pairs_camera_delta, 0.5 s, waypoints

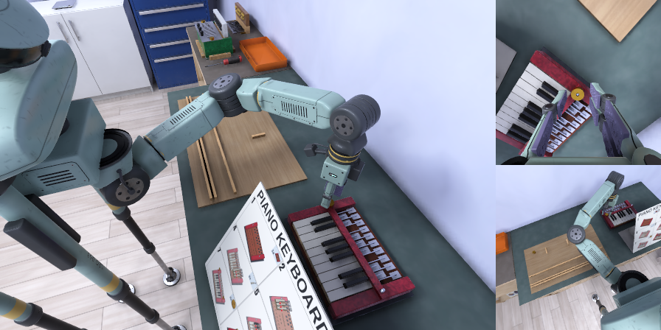R 212 78 666, 4 68 73, 56 -62 54, 40. Base. Camera 641, -4 -68 -73

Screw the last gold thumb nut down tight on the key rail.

position x=-35 y=-80 z=+50 rotation rx=-2.1 ry=-32.6 rz=-34.7 | base forward=+0 left=+0 turn_left=+0.0
